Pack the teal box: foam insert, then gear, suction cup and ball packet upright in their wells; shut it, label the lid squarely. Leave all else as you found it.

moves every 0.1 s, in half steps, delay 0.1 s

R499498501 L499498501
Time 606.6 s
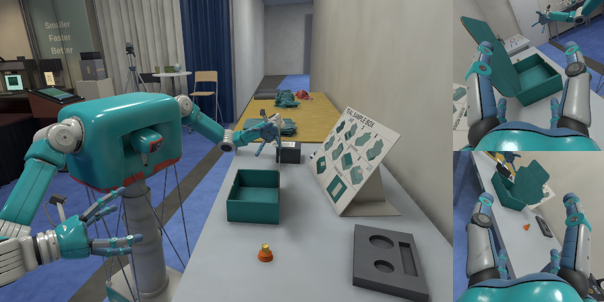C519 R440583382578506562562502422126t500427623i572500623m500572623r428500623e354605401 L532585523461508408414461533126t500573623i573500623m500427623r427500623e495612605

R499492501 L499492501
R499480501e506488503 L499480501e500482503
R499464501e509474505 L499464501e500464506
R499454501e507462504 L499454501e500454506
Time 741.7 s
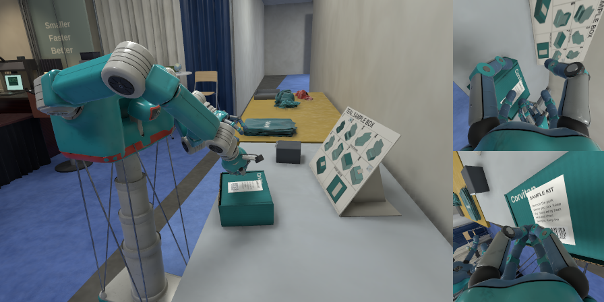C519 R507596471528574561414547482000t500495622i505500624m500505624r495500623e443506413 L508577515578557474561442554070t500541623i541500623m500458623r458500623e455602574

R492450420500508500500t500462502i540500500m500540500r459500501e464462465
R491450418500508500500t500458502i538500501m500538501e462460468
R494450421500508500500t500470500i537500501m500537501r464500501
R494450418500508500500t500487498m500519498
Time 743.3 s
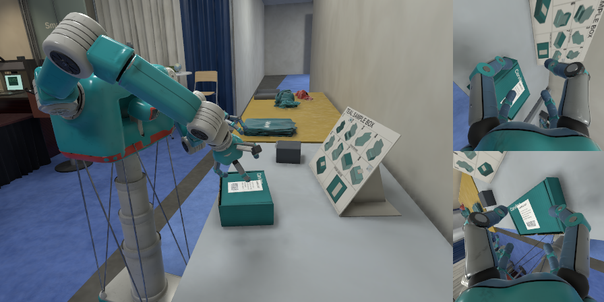C519 R504576436536574557412548493086t500450623i549500624m500549623r451500624e427494399 L508577515578557474561442554070t500541623i541500623m500458623r458500623e455602574

hold
hold
hold
hold
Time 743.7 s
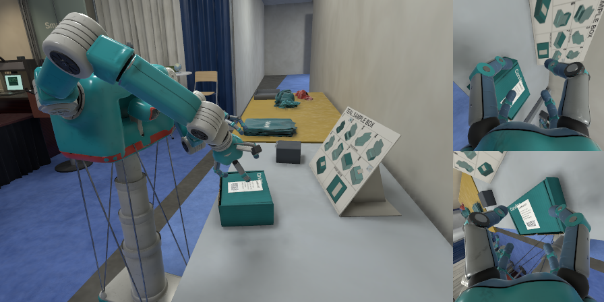C519 R504576436536574557412548493086t500450623i549500624m500549623r451500624e427494399 L508577515578557474561442554070t500541623i541500623m500458623r458500623e455602574

done
